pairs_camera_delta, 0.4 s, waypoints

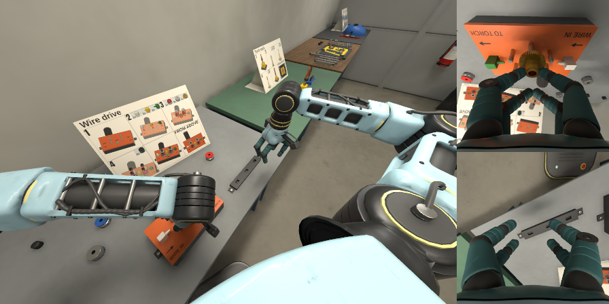R 152 6 561, 0 67 74, -88 35 -32, 49, tips 19 -33 131, 19 32 131, -19 32 131, -19 -32 131. L -130 168 438, -34 41 85, -60 60 -53, 16, tips 19 15 131, 19 -17 131, -19 -6 128, -19 6 127. Base. Camera 573, 0 -67 -75

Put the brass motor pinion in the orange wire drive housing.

R: position x=+0 y=+0 z=+0 grip=+1 thumb thumb_x=+0 thumb_y=+0 thumb_z=+0 index index_x=+0 index_y=+1 index_z=+0 middle middle_x=+0 middle_y=+1 middle_z=+0 ring ring_x=+0 ring_y=+0 ring_z=+0 | L: position x=+3 y=+3 z=+4 rotation rx=+0.0 ry=+0.5 rz=-0.3 grip=-14 thumb thumb_x=+0 thumb_y=-7 thumb_z=-3 index index_x=+0 index_y=+11 index_z=-4 middle middle_x=+0 middle_y=-1 middle_z=+0 ring ring_x=+0 ring_y=+1 ring_z=+0 | base forward=+0 left=+0 turn_left=+0.0
